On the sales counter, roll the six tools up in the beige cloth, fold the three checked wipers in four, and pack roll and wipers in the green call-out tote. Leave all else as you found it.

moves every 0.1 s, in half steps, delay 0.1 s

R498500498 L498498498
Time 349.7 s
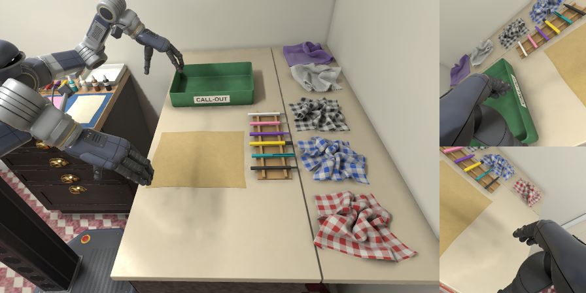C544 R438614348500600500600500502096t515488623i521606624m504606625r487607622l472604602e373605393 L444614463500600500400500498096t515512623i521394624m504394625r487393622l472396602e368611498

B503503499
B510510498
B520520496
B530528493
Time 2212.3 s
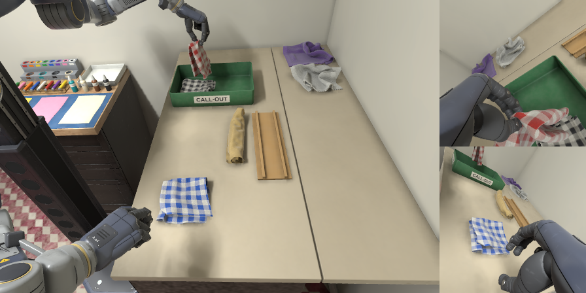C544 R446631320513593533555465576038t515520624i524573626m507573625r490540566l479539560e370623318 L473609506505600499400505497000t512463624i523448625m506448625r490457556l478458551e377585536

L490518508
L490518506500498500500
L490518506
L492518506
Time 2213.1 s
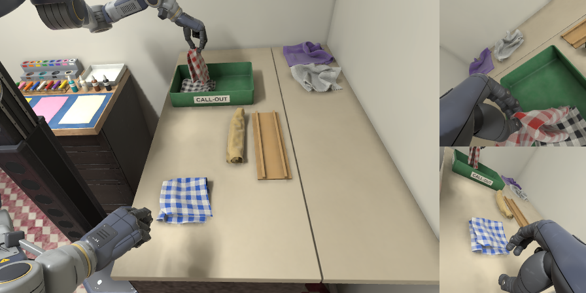C544 R446631320513593533555465576038t515520624i524573626m507573625r490540566l479539560e370623318 L471617508505600498400505496000t512463624i523448625m506448625r490457556l478458551e371591533

L498514502
L500514500
L500514500
L500514498
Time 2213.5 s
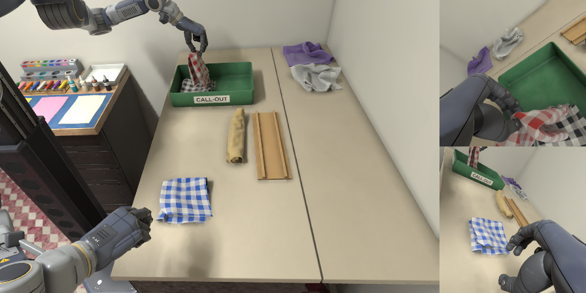C544 R446631320513593533555465576038t515520624i524573626m507573625r490540566l479539560e370623318 L471621508505600499400505496000t512463624i523448625m506448625r490457556l478458551e370593532

L500512500e498500500
L502512500
L504512500
L506512498
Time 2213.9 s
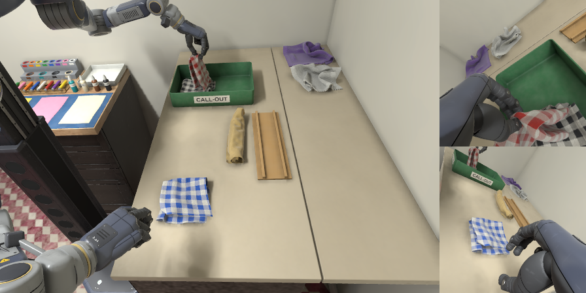C544 R446631320513593533555465576038t515520624i524573626m507573625r490540566l479539560e370623318 L472624508505600499400505496000t512463624i523448625m506448625r490457556l478458551e370594532

L508510498
L510508498500500502500
L510508500
L510508500
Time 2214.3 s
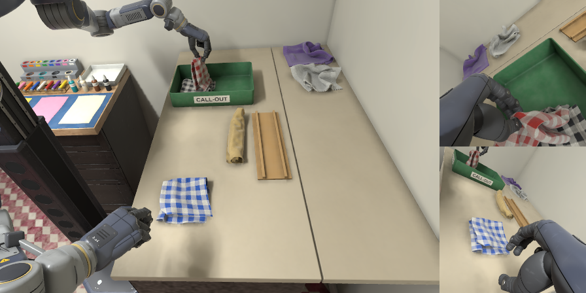C544 R446631320513593533555465576038t515520624i524573626m507573625r490540566l479539560e370623318 L474627508504600498400504496000t512463624i523448625m506448625r490457556l478458551e372595532

L510508498
L510508498
L510508498500500502500
L512506498
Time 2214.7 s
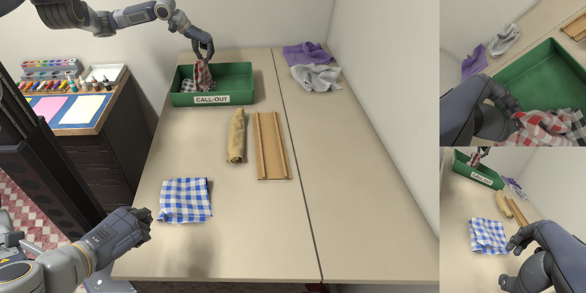C544 R446631320513593533555465576038t515520624i524573626m507573625r490540566l479539560e370623318 L477629508504600498400504496000t512463624i523448625m506448625r490457556l478458551e375595531

L512506500
L512508500
L512508500500500502500
L514506499
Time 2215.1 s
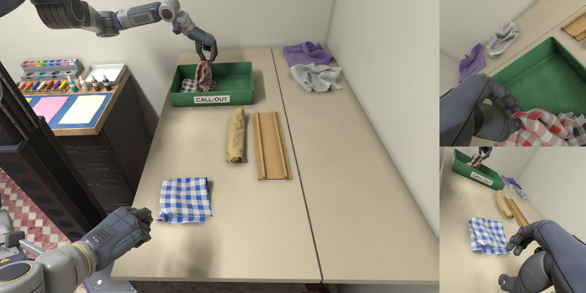C544 R446631320513593533555465576038t515520624i524573626m507573625r490540566l479539560e370623318 L480631508502600498400502496000t512463624i523448625m506448625r490457556l478458551e379596531

L514506499
L514508499500498500500
L514508499
L512506500500500502500
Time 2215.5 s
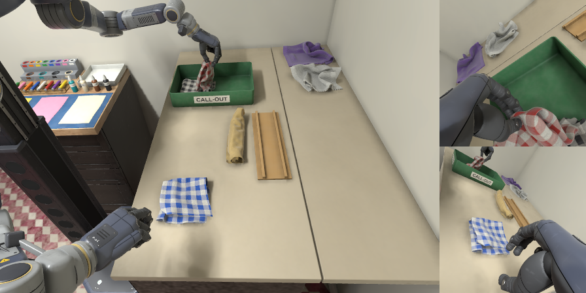C544 R446631320513593533555465576038t515520624i524573626m507573625r490540566l479539560e370623318 L484633508502600498400501495000t512463624i523448625m506448625r490457556l478458551e383596531

L512506500
L510506498
L506504498
L502500500500500500500e506492504
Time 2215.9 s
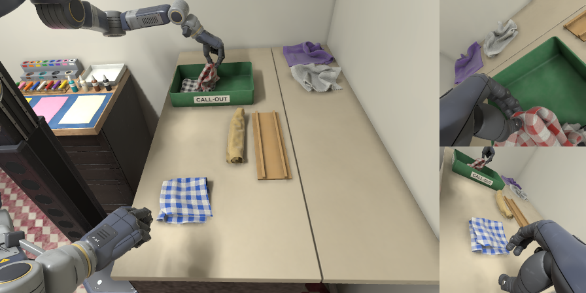C544 R446631320513593533555465576038t515520624i524573626m507573625r490540566l479539560e370623318 L487634508501600498400500496000t512463624i523448625m506448625r490457556l478458551e386596531

hold
hold
hold
L500500500
hold
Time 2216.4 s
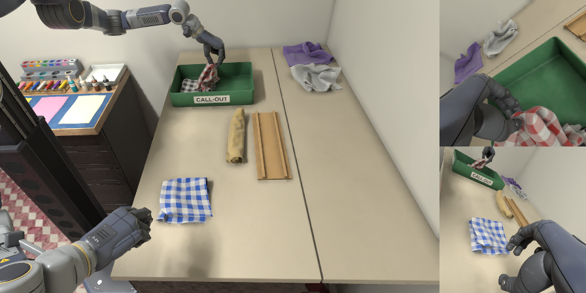C544 R446631320513593533555465576038t515520624i524573626m507573625r490540566l479539560e370623318 L487634508500600498400500496000t512463624i523448625m506448625r490457556l478458551e386595531

L500500500
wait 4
L498496500
L498494500
L500488498500502500500
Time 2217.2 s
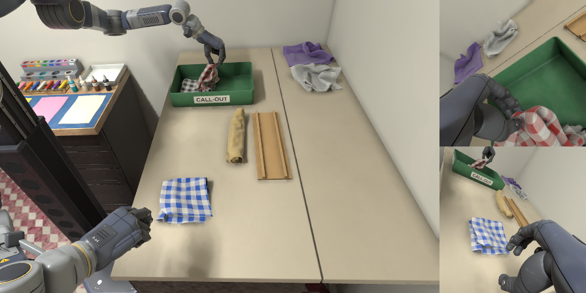C544 R446631320513593533555465576038t515520624i524573626m507573625r490540566l479539560e370623318 L487635508500600498400500496000t512463624i523448625m506448625r490457556l478458551e386595531

L500484498
L500480500
L500478500
L500476500500502502500
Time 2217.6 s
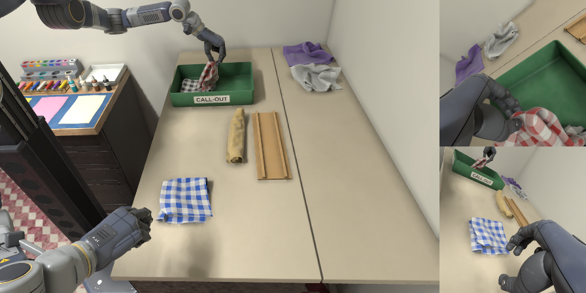C544 R446631320513593533555465576038t515520624i524573626m507573625r490540566l479539560e370623318 L488631508500600498400500497000t512463624i523448625m506448625r490457556l478458551e388593532

L500476500
L500476500500502500500
L500476500
L500476500500502500500
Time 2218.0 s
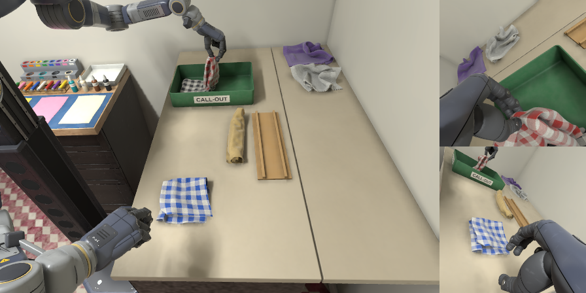C544 R446631320513593533555465576038t515520624i524573626m507573625r490540566l479539560e370623318 L488626508500600498400499498000t512463624i523448625m506448625r490457556l478458551e389591533

L498478500
L500478500500504500500
L502476500500506500500
L502474502500508502500e512476506
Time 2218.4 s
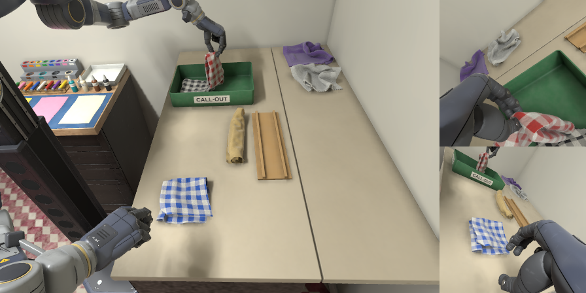C544 R446631320513593533555465576038t515520624i524573626m507573625r490540566l479539560e370623318 L489622508500600498400500500000t512463624i523448625m506448625r490457556l478458551e390588534

L502474502500510504500
L502474504502514506500
L504474504502518506500
L504472504500518506500
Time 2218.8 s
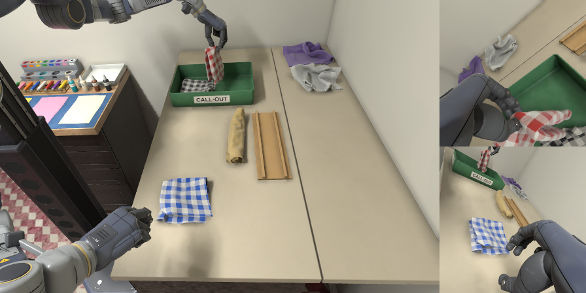C544 R446631320513593533555465576038t515520624i524573626m507573625r490540566l479539560e370623318 L489615508496600499401496510000t513463625i523448625m506448625r490457556l478458551e394582535

L504472504500518506500
L502472504502518504500
L502474504502518504500
L504474504502518506500
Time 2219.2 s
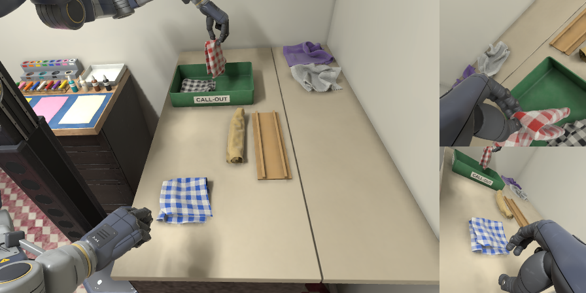C544 R446631320513593533555465576038t515520624i524573626m507573625r490540566l479539560e370623318 L491609509492600501403492524000t513463625i523448625m506448625r490457556l478458551e398578535

L504476504502520508500
L504480508504522506500
L506484512504524506500e526474495
L505488514506526508500
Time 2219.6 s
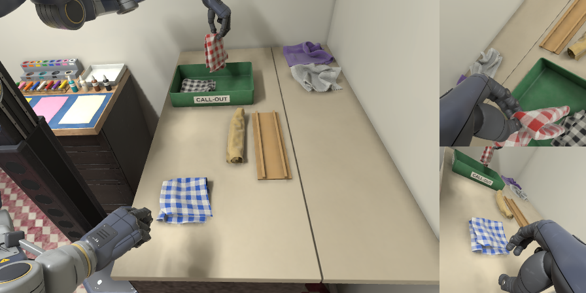C544 R446631320513593533555465576038t515520624i524573626m507573625r490540566l479539560e370623318 L492605511487599504408487537000t513463625i523448625m506448625r490457556l478458551e403574534

L505490516508530508500
L507492516508530506500
L507492516508530506500
L505494518508530508500
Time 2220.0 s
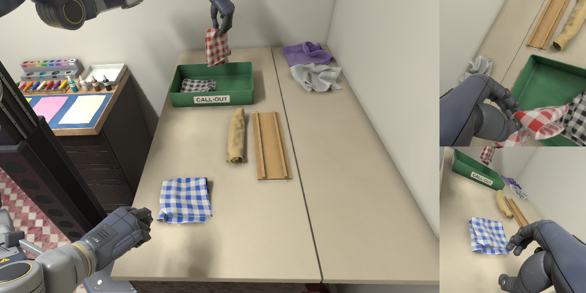C544 R446631320513593533555465576038t515520624i524573626m507573625r490540566l479539560e370623318 L493603515483598512419480555000t513463625i523448625m506448625r490457556l478458551e409569533

L505494518508530508500
L505494518508530508500
L505492516508528506500
L505494516508528506500
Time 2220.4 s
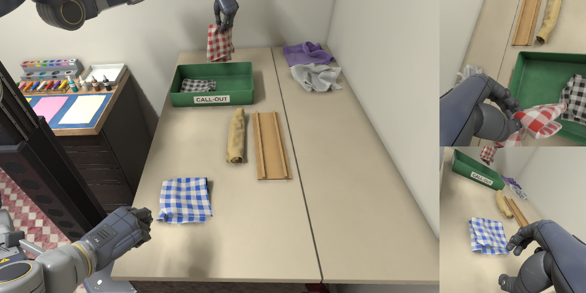C544 R446631320513593533555465576038t515520624i524573626m507573625r490540566l479539560e370623318 L495602520481596523438470573000t513463625i523448625m506448624r490457556l478458551e418564528

L503498518508526506500
L503498518510524504500
L503500518510524502500
Re504500498 L503504518508522502500e519484487
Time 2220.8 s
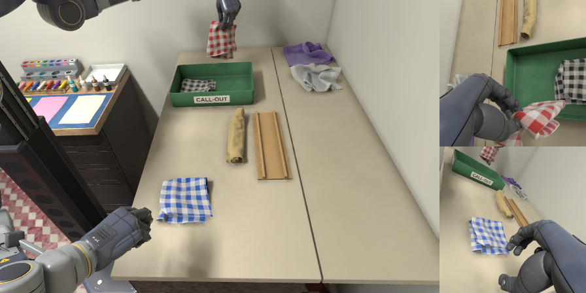C544 R446631320513593533555465576038t515520624i524573626m507573625r490540566l479539560e370623318 L497601524482593531453464581000t513463625i523448625m506448624r490457556l478458551e423562525

L501504520508520502500
L501504518510520502500
L501504518510520502500
L503504518508520502500
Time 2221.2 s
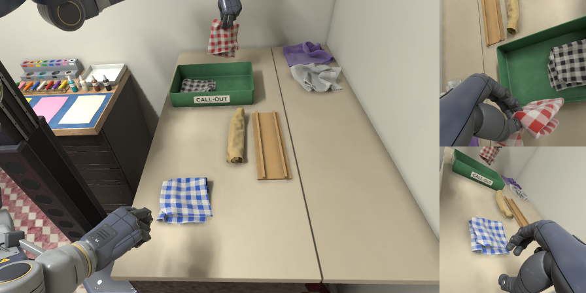C544 R446631320513593533555465576038t515520624i524573626m507573625r490540566l479539560e370623318 L498603528486591540467458585000t514463625i523448625m506448624r490457556l478458551e426559523

L503504518508520500500
L501504518510520500500
L501504518510520502500
L501504516508518502500
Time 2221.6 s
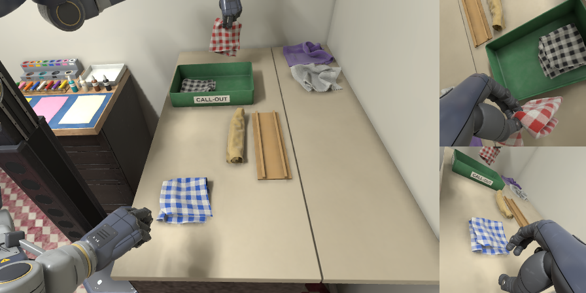C544 R446631320513593533555465576038t515520624i524573626m507573625r490540566l479539560e370623318 L499604533493587548483451586000t514463625i523448625m506448624r490457556l478458551e429558520

L502502512506514500500
L500502510504510500500
L498500506504506500500
L496500502502504500500
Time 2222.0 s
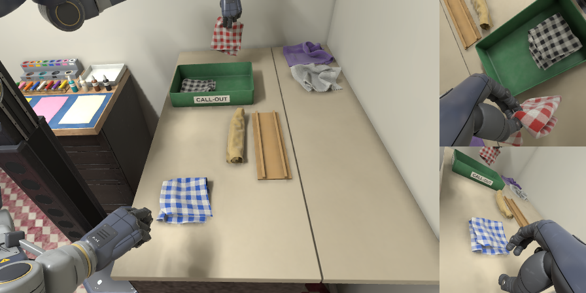C544 R446631320513593533555465576038t515520624i524573626m507573625r490540566l479539560e370623318 L500605536497585552492447585000t514463625i523448625m506448624r490457556l478458551e430558519

hold
hold
hold
hold
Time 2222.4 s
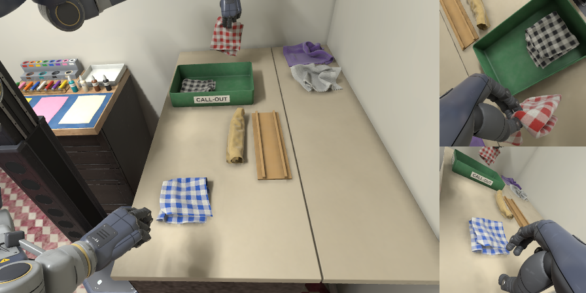C544 R446631320513593533555465576038t515520624i524573626m507573625r490540566l479539560e370623318 L500605536497585553493447585000t514463625i523448625m506448624r490457556l478458551e430558519

hold
hold
L496498498
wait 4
L498502500
L498504498
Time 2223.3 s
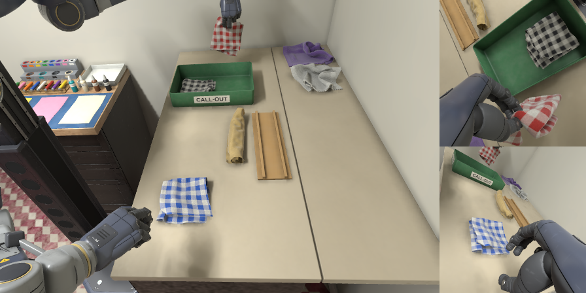C544 R446631320513593533555465576038t515520624i524573626m507573625r490540566l479539560e370623318 L500605536497585553493447585000t514463625i523448625m506448624r490457556l478458551e430558519

L498508498500498500500
L498512498
L498516498500498500500
L498518496
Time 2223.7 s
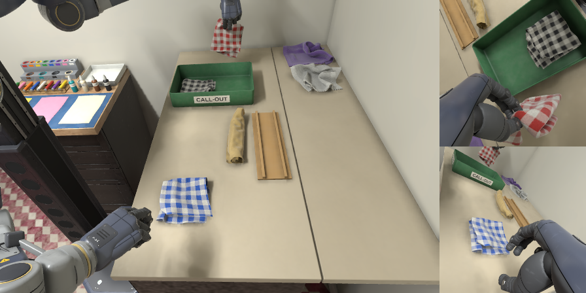C544 R446631320513593533555465576038t515520624i524573626m507573625r490540566l479539560e370623318 L501607536497585553493447585000t514463625i523448625m506448624r490457556l478458551e430560519

L500520496500498498500
L500520498
L498520498500498500500
L498520496
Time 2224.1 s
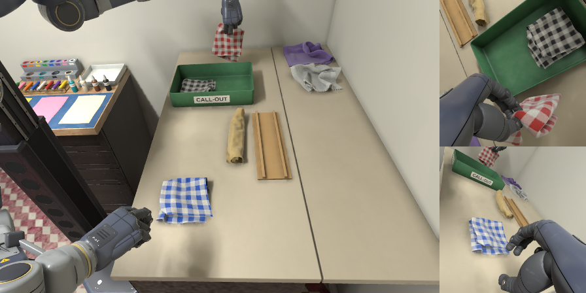C544 R446631320513593533555465576038t515520624i524573626m507573625r490540566l479539560e370623318 L501611536497585553491447584000t514463625i523448625m506448624r490457556l478458551e430562519

L500518496500498500500
L500518494
L498516492
L498514490498498500500e504502496
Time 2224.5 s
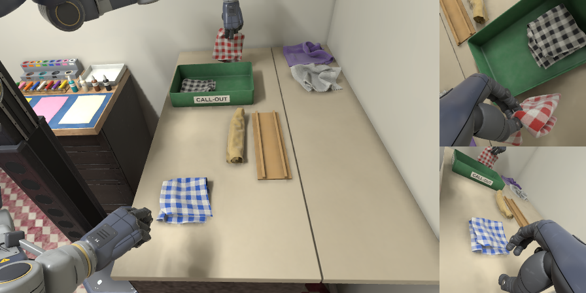C544 R446631320513593533555465576038t515520624i524573626m507573625r490540566l479539560e370623318 L501616535496585553490447584000t514463625i523448625m506448624r490457556l478458551e430564519

L500512488
L501512486498500500500
L501510484498500500500
L501510484498500500500
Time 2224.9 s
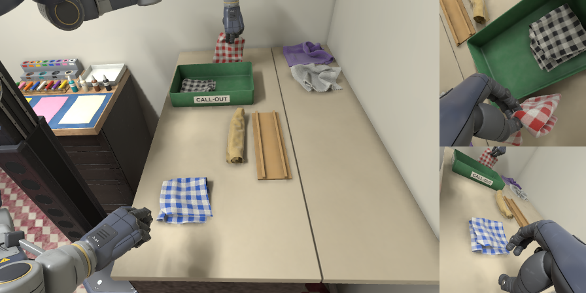C544 R446631320513593533555465576038t515520624i524573626m507573625r490540566l479539560e370623318 L502620532495586552490448585000t514463625i523448625m506448624r490457556l478458551e430565518

L501510484498500500500
L501510484498498500500
L501510486498498500500
L501510486498500500500
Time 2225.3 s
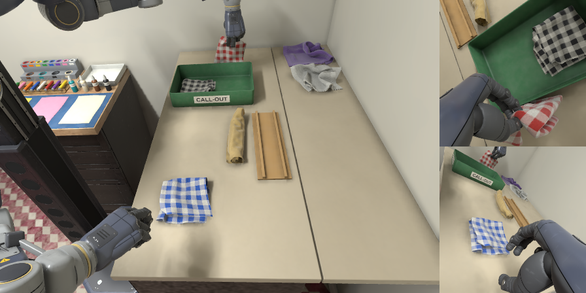C544 R446631320513593533555465576038t515520624i524573626m507573625r490540566l479539560e370623318 L503622528494586550489450586000t514463625i523448625m506448624r490457556l478458551e431567517

L501510486498500500500
L501510486498500500500
L501510486498500500500
L499510484498500500500
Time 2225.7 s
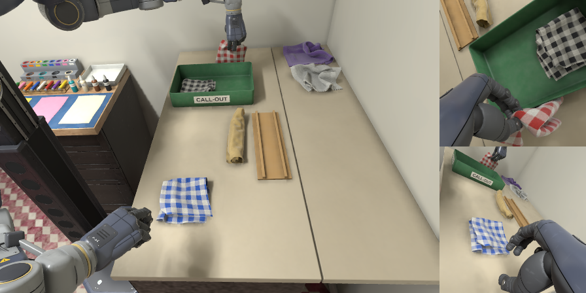C544 R446631320513593533555465576038t515520624i524573626m507573625r490540566l479539560e370623318 L504625525494587549489451586000t514463625i523448625m506448624r490457556l478458551e432569516

L499508484498500500500
L499508486498500500500
L499508484498500500500
L499506484498500500500
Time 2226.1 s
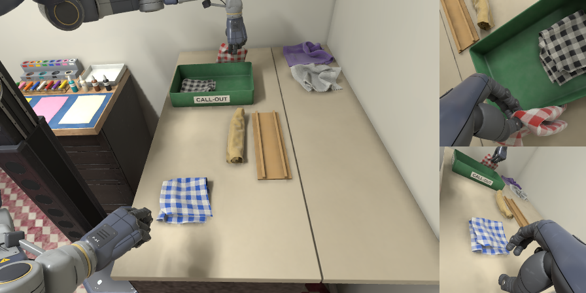C544 R446631320513593533555465576038t515520624i524573626m507573625r490540566l479539560e370623318 L504627522494588547489452587000t514463625i523448625m506448624r490457556l478458551e432571516

L501506486498500500500
L501508486498500498500
L499508486498500498500
L499506486498498500500
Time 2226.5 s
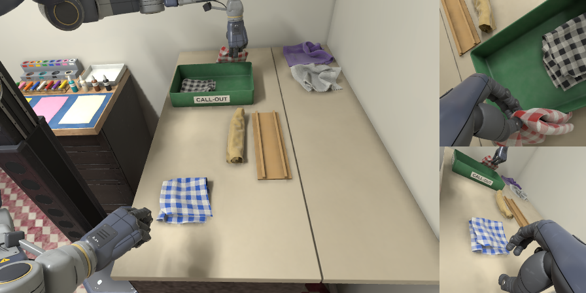C544 R446631320513593533555465576038t515520624i524573626m507573625r490540566l479539560e370623318 L505629519494588546489453588000t514463625i523448625m506448624r490457556l478458551e432572515

L499506484498500500500
L499508484498500500500
L499508486498500500500
L499506486498500500500
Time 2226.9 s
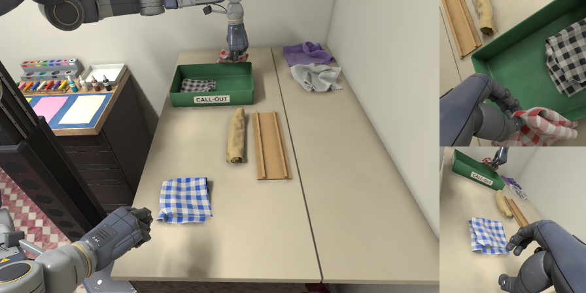C544 R446631320513593533555465576038t515520624i524573626m507573625r490540566l479539560e370623318 L505631515494589545488455588000t514463625i523448625m506448624r490457556l478458551e433574514

L499506486498500500500e506498496
L499506486498500498500
L499506486498500498500
L499506486496500500500
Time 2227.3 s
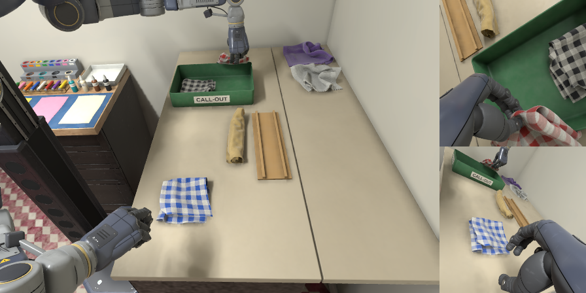C544 R446631320513593533555465576038t515520624i524573626m507573625r490540566l479539560e370623318 L505633512494590544488456589000t514463625i523448625m506448624r490457556l478458551e432574515

L499506486
L499506486498500500500
L499504486
L499504486498500500500
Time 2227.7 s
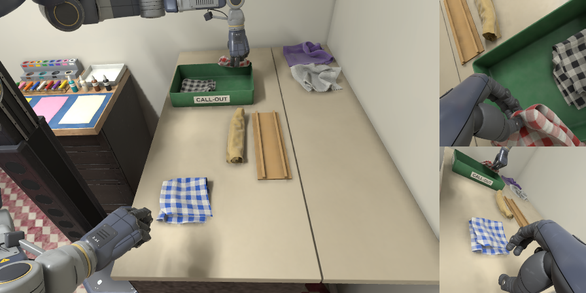C544 R446631320513593533555465576038t515520624i524573626m507573625r490540566l479539560e370623318 L505635509494591542488458590000t514463625i523448625m506448624r490457556l478458551e433575514

L499506486496500498500
L496506488
L496504488498500500500
L498504488498500500500
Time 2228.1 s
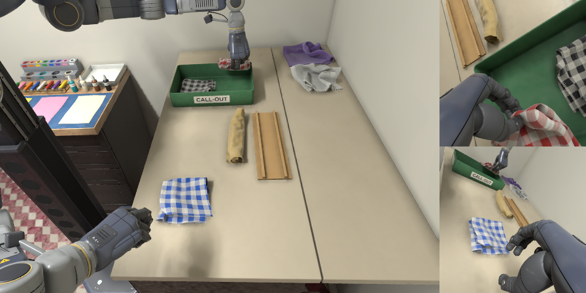C544 R446631320513593533555465576038t515520624i524573626m507573625r490540566l479539560e370623318 L506636506495591540488459591000t514463625i523448625m506448624r490457556l478458551e433577514

L498504488498500500500
L498504490498500500500
L498502492
hold
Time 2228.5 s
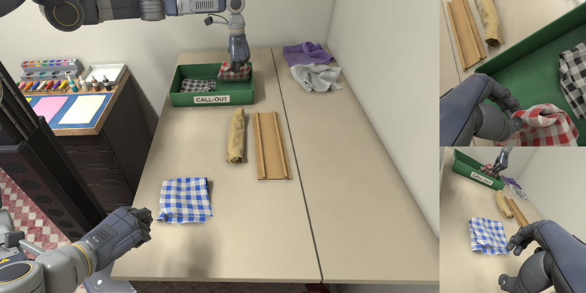C544 R446631320513593533555465576038t515520624i524573626m507573625r490540566l479539560e370623318 L506637503495592539488461591000t514463625i523448625m506448624r490457556l478458551e433578513

hold
L496500500
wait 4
L498500498
L496502494
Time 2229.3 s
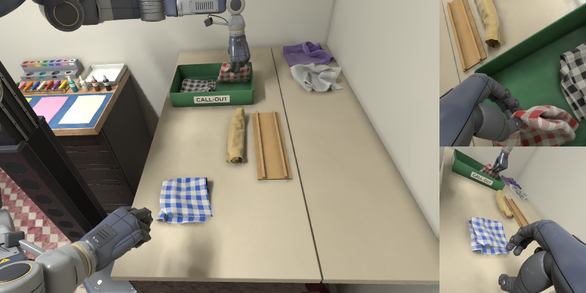C544 R446631320513593533555465576038t515520624i524573626m507573625r490540566l479539560e370623318 L506638503495592539488461591000t514463625i523448625m506448624r490457556l478458551e433578513

L494504492
L494504494
L496504492
L496506492500502500500
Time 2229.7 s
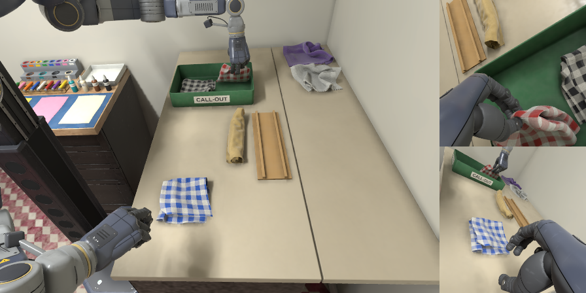C544 R446631320513593533555465576038t515520624i524573626m507573625r490540566l479539560e370623318 L505639502495592539488461591000t514463625i523448625m506448624r490457556l478458551e432579513

L496506490
L494504492
L494504492
L494506492
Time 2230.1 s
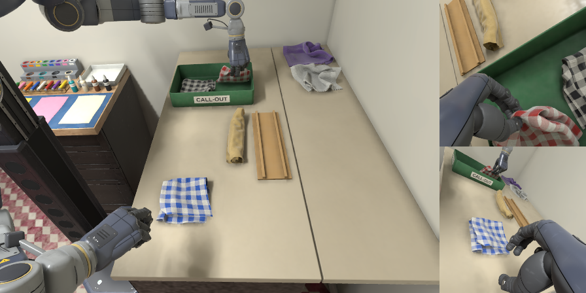C544 R446631320513593533555465576038t515520624i524573626m507573625r490540566l479539560e370623318 L505640500495592539489461591000t514463625i523448625m506448624r490457556l478458551e432580513

L496506490498502500500
L496506492
L496506492
L494504492
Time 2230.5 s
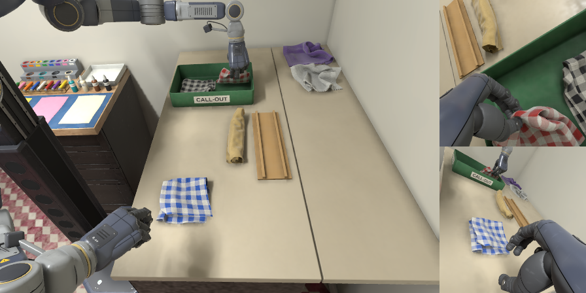C544 R446631320513593533555465576038t515520624i524573626m507573625r490540566l479539560e370623318 L505642497495592538490461592000t514463625i523448625m506448624r490457556l478458551e432581512

L494504492
L496506494
L496508494
L496508492500502498500
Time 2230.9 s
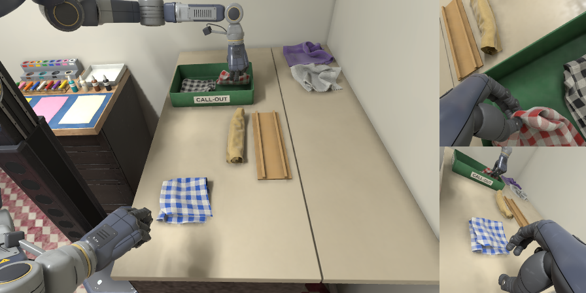C544 R446631320513593533555465576038t515520624i524573626m507573625r490540566l479539560e370623318 L504643496495592538490461592000t514463625i523448625m506448624r490457556l478458551e432582512

L496508494e502498500
L496508494
L498506494500500500500
L496506494
